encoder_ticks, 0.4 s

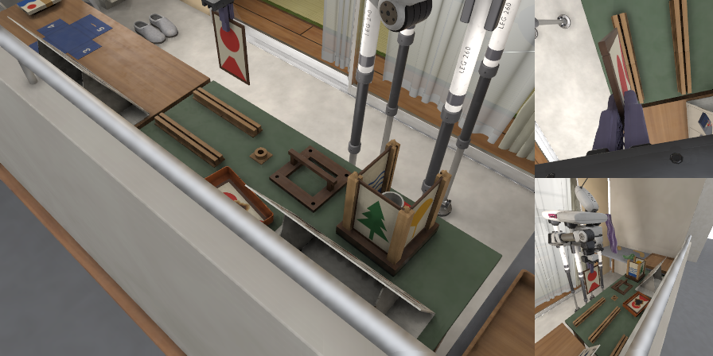R joints 106 106 -73 106 -70 101 -82, 529 -346 339, 0 -1 -100, 100 -7 0, 4. Torso joints 673. Base. Camera 1307 488 1060, -47 -44 -76, -64 76 -5
3258,3256,1214,3258,1254,3193,1118,4,673,0,0,2048

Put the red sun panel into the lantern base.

3234,3297,1283,3383,1344,3182,1298,0,673,0,0,2048
